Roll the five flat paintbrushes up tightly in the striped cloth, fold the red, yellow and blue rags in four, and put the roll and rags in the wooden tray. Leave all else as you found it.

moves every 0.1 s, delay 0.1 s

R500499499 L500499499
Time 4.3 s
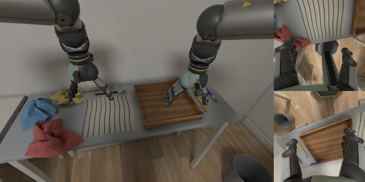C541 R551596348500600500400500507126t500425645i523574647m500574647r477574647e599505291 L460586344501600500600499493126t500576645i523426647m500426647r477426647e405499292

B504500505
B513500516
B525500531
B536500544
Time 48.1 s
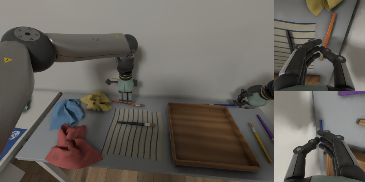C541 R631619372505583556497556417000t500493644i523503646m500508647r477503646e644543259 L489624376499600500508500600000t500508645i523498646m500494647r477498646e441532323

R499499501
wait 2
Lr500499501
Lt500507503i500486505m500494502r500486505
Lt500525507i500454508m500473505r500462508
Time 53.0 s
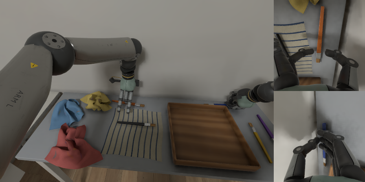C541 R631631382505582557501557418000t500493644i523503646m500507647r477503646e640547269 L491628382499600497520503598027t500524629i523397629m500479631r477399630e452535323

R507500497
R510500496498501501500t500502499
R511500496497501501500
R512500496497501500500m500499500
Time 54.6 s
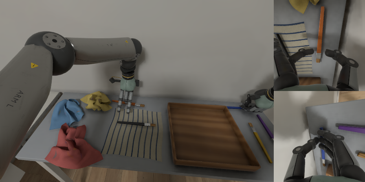C541 R650632375503590543495543410000t500491645i523503646m500505646r477503646e639546271 L491628382499600497520503598027t500524629i523397629m500479631r477399630e452535323

R510503492496501500500
R508503493497501500500t500502498m500503501
R505503495498501500500
R502503496
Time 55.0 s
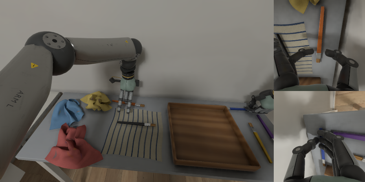C541 R654632373502592539493539408000t500491644i523502646m500505645r477503646e638546272 L491628382500600497520503598027t500524629i523397629m500479631r477399630e452535323

Rt500501499
hold
hold
R500498497
R500492497
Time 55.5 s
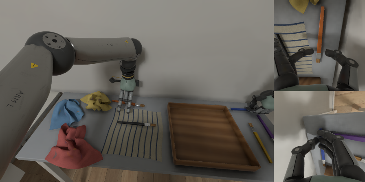C541 R654632372503592538493538408000t500490644i523502646m500505645r477503646e638545272 L491628382499600497520503598027t500524629i523397629m500479631r477399630e452535323

R499483495499499500500
R499476492499497500500t500505498i500499499m500498499r500499499
R499480490497493499500t500508498i500497499m500496499r500497499
R499489490495488498500t500508498
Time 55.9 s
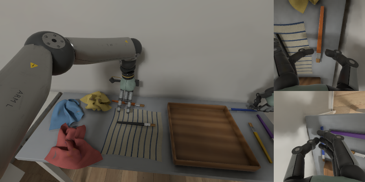C541 R655625370502593537495537407000t500492643i523502645m500507646r477502645e638543270 L491628382499600497520503598027t500524629i523397629m500479631r477399630e452535323

R499494490494486497500t500503499i500499500m500497499r500499500e494499511
R500495488494486498500t500499501i500502501m500498500r500502501e494499511
R499496486493486498500t500499500
R499495486493485498500
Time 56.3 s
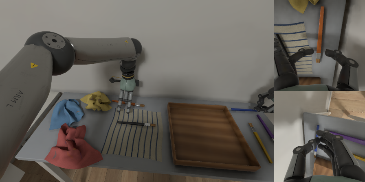C541 R655623365498596528516528405000t500493643i523501645m500508647r477501645e637541272 L491628382499600497520503598027t500524629i523397629m500479631r477399630e452535323

R499495485494485498500m500498499
R499496485494486497500t500504498i500499499m500496498r500499499
R499496485493486497500t500507497i500498499m500495498r500498499
R499496485493485498500t500504499i500499500m500497499r500499500
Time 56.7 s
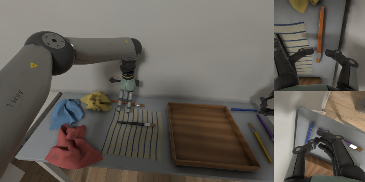C541 R655622359497598518538518409000t500493643i523501645m500507647r477502645e635538274 L491628382499600497520503598027t500524629i523397629m500479631r477399630e452535323

R499496485494485498500t500500501i500501501m500498500r500501501
R499496486494486498500m500498499
R499497485493486498500
R499497486493486497500t500501499i500501500
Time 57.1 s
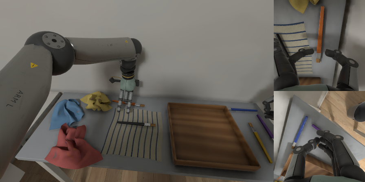C541 R655620353497600508557508418000t500493644i523502646m500508647r477502646e633536276 L491628382499600497520503598027t500524629i523397629m500479631r477399630e452535323

R499497487494486497500
R498498487495485498500t500502499
R498499487497484499500m500497499
R498499489499484500500
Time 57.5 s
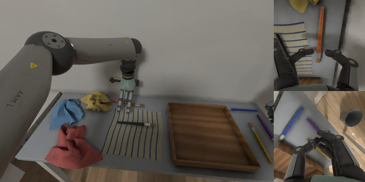C541 R655620347500600499574500433000t500493644i523502646m500508647r477502646e631533278 L491628382499600497520503598027t500524629i523397629m500479631r477399630e452535323

R498500489500485500500
R498501490500484500500
R498500490500484500500
R498500490500484501500
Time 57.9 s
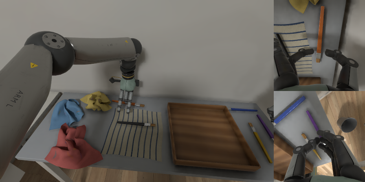C541 R655620343500600499588499453000t500493644i523502646m500508647r477502646e633532274 L491628382499600497520503598027t500524629i523397629m500479631r477399630e452535323

R498501490500484501500t500502500
R498501491501485500500e502496495
R498501492500486500500
R498500493500488500500
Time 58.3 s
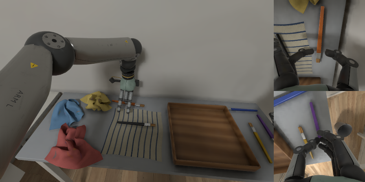C541 R655621340500600499597500474000t500493644i523502646m500508647r477502646e636531270 L491628382499600497520503598027t500524629i523397629m500479631r477399630e452535323

R498500494500492500500
R498499496500495500500
R499499498m500496499
R499499498500499500500
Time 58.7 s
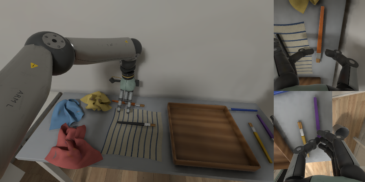C541 R655622338500600499599500485000t500494644i523502646m500508647r477502646e636531268 L491628382499600497520503598027t500524629i523397629m500479631r477399630e452535323

hold
hold
Ri500501500m500497499r500501500
Rt500493503i500514505m500506502r500514505
Rt500469508i500544508m500527506r500549507
